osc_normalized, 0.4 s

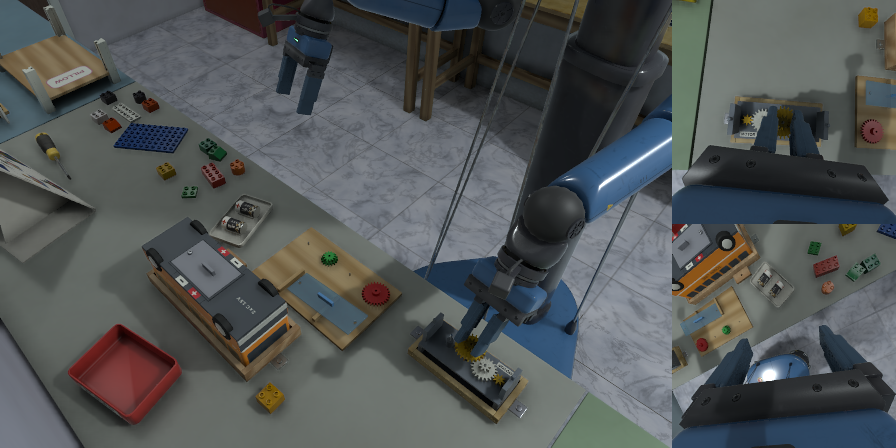R 386 -332 1020, 43 4 -90, -15 -98 -12, 94. L 431 209 888, 54 4 -84, 8 -100 0, 21. Base. Camera 803 420 1568, -38 -57 -73, -81 59 -4

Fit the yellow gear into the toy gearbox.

[0.000, 0.000, 0.000, 0.000, 0.000, 0.000, -1.00, -0.004, -0.002, -0.048, 0.000, 0.000, 0.000, 1.00, 0.000, 0.000, 0.000]
